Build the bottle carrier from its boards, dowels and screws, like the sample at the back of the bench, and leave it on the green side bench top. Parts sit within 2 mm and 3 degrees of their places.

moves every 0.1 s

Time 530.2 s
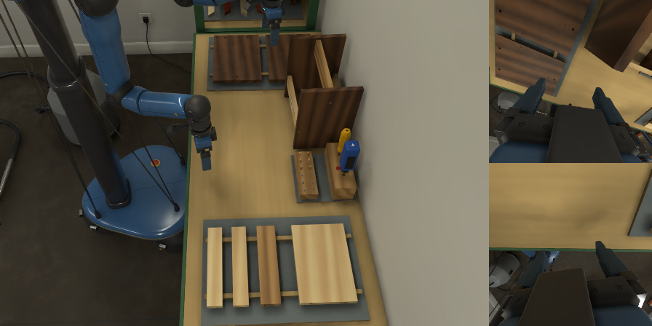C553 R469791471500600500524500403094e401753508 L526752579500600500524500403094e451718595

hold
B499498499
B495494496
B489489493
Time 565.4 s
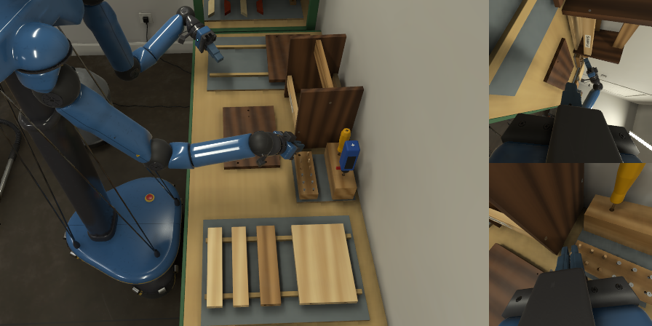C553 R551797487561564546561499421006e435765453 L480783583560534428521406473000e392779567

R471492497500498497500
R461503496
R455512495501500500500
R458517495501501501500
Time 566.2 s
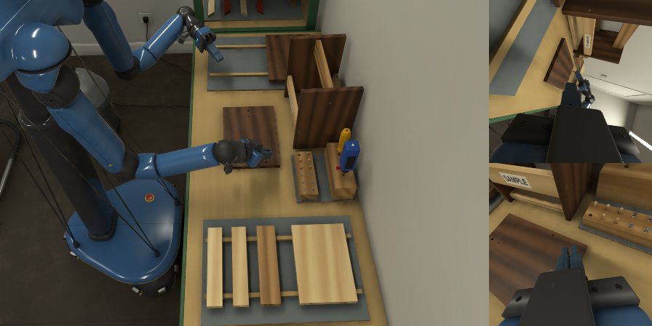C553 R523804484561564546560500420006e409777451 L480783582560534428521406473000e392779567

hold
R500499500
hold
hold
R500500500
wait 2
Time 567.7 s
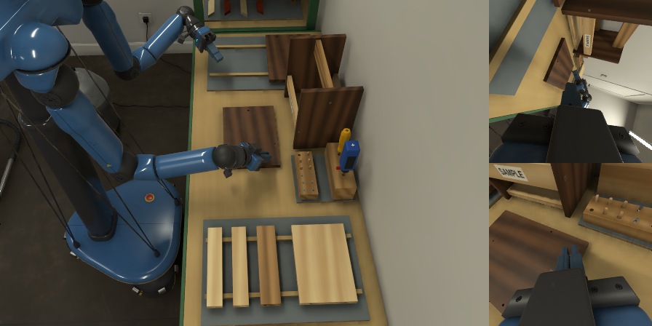C553 R524809484563562547560500420006e408777451 L479783582560534428521406473000e392779567

R500514500
R500515500
hold
hold
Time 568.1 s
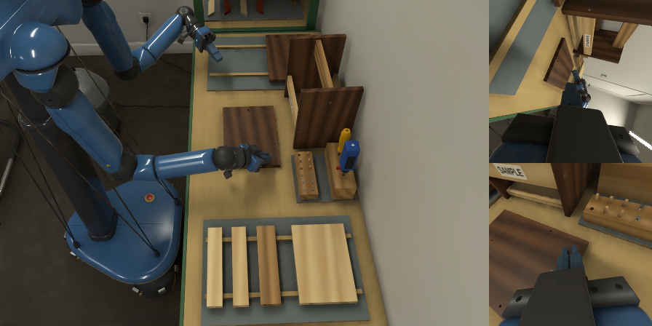C553 R524810484563561547560500420006e408777451 L479783583560534428521406473000e392779567

hold
R500509500
R500506500
R500504500
R500501500499500502511
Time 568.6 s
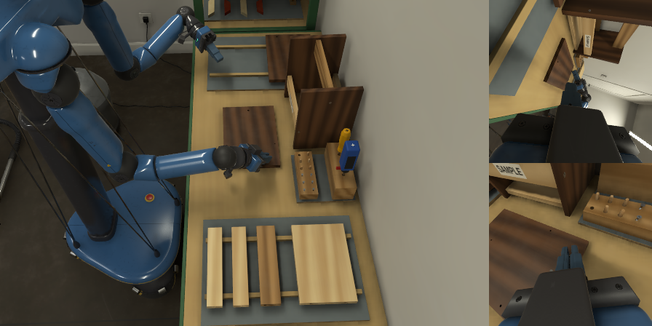C553 R524810484562563547560500420006e407777451 L480783583560534428521406473000e392779567

hold
hold
hold
hold
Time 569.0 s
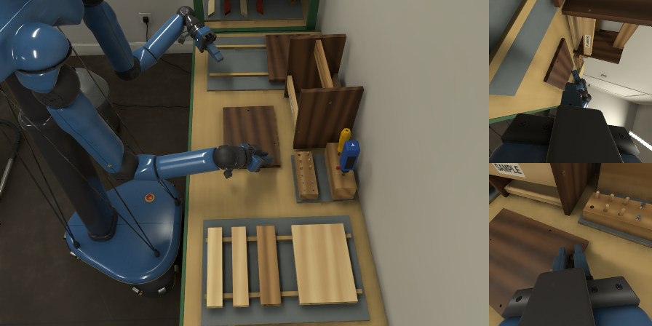C553 R524810484562563547560500420017e408777451 L480783582560534428521406473000e392779567

hold
R500499500
R500497500
R500493500
R503487500501500499500
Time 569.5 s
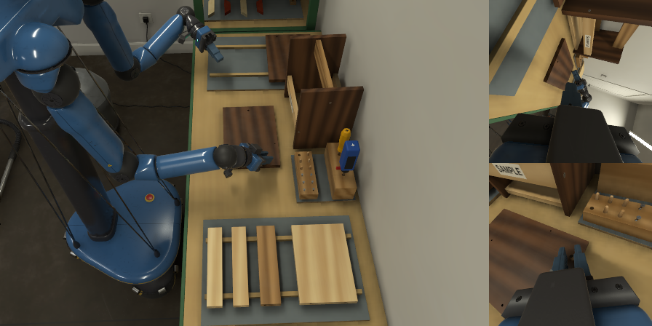C553 R524809484562564547560500420017e408777451 L480783582560534428521406473000e392779567

R507481501502500498500
R516477502503500497500
R527475503505500496500
R540479504504500497500
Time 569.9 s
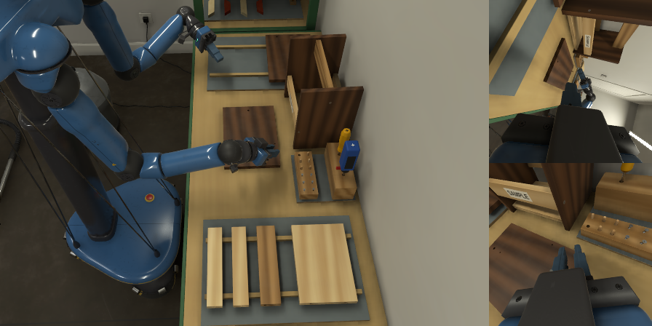C553 R531799485564558550560501420017e414775451 L480783583560534428521406473000e392779567

R549485504
R552493504498499501500
R549500503496499503500
R539504503495500504500
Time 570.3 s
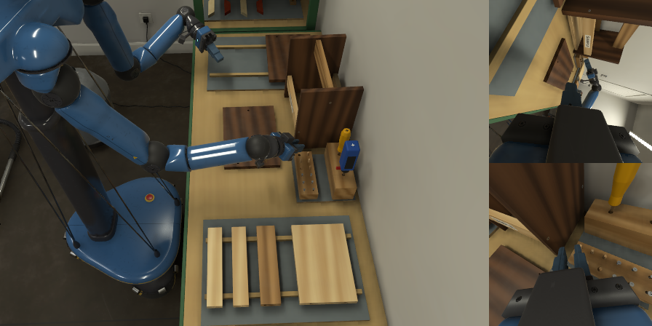C553 R553796487563560550561501421017e436765452 L480783582560534428521406473000e392779567

R527505502495501504500
R514505502
R505504501498501501500
hold
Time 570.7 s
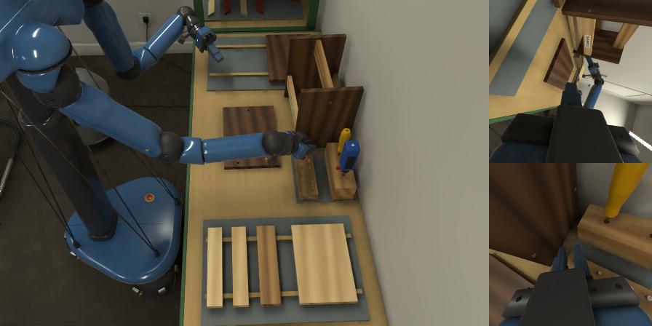C553 R561798487561564546560500420017e445758454 L480783583560534428521406473000e392779567

hold
hold
R500501500
hold
